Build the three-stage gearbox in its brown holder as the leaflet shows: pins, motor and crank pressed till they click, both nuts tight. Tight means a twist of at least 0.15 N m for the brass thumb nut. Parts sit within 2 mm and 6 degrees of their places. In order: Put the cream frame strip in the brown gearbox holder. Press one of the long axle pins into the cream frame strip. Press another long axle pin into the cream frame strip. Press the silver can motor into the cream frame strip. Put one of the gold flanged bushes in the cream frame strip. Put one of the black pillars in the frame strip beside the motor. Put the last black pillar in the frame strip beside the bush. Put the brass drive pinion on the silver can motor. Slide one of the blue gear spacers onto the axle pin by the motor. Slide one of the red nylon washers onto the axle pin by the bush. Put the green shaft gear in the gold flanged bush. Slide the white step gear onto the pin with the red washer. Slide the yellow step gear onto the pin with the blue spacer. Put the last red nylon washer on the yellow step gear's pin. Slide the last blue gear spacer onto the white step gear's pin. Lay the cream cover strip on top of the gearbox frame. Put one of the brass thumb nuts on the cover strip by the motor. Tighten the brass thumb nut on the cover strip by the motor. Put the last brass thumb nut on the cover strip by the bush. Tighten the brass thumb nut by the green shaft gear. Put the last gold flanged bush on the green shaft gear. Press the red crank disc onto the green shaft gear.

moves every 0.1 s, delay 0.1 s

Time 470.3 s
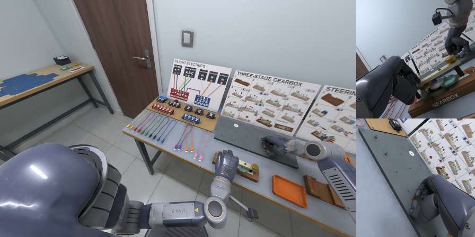C546 R614642330499600505493495600002t517533606i518558608m506543573r490540566l479539559e618600225 L558628313535563569472577443000t521456580i518454624m506457574r490460566l478462560e457639261

Rm500500497r500500497
Ri500497500m500500497r500500497l500501498
Rt500502499i500497499m500500497r500500497l500501498
Rm500500497
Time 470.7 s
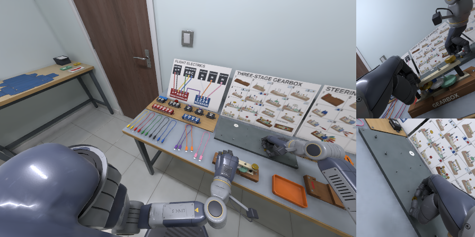C546 R614642330499600505493495600002t518534606i518558608m506544569r490540562l479539556e618600225 L558628313535563569472577443000t521456580i518454624m506457574r490460566l478462560e457639262

R499499500r500501498l500501498
R499495500
R499491500
R499488500
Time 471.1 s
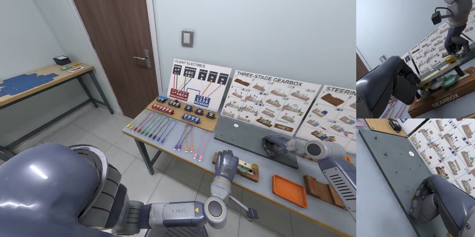C546 R614640330499600505493495600002t518534606i518558608m506544568r490541560l478540554e619600225 L558628313535563569472577443000t521456580i518454624m506457574r490460566l478462560e457639261

R499487500
R499483500
R498479499
R495480498
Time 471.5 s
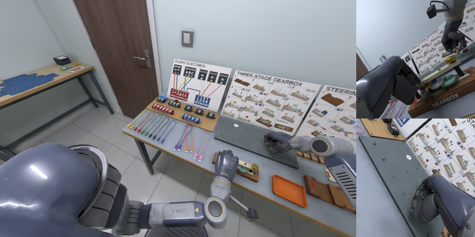C546 R614633330500600505493495600002t518534606i518558608m506544567r490541560l478540554e620597226 L558628313535563569472577443000t521456580i518454624m506457574r490460566l478462560e457639261

R491483495e504491498
R485487492e503493495
R478491487
R470492483499500501500
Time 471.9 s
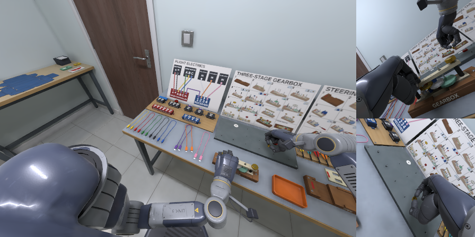C546 R608628327500600505493495600002t518534606i518558608m506544567r490541560l478540554e621595223 L558629313535563569472577443000t521456580i518454624m506457574r490460566l478462560e456639261

R465491480
R461490478e500502491
R459490476e501500491
R458492475499499501500e500501494
